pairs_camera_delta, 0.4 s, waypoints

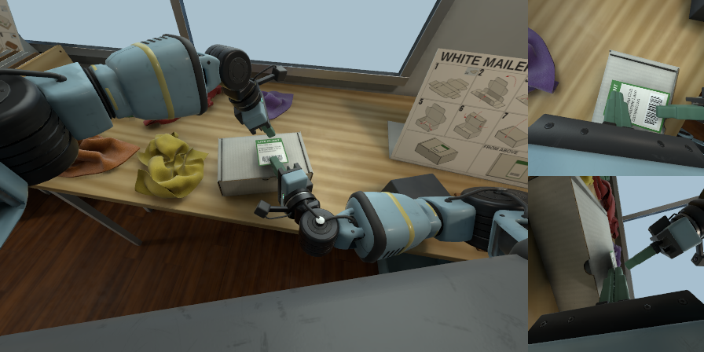R 27 -34 523, -35 -67 65, -5 -68 -73, 0. L 17 -119 558, 41 41 81, 16 85 -50, 0. Base. Camera 1283, 0 -58 -81

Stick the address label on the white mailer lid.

R: position x=-2 y=+1 z=+5 | L: position x=-1 y=+20 z=+28 grip=+1 | base forward=+0 left=+0 turn_left=+0.0
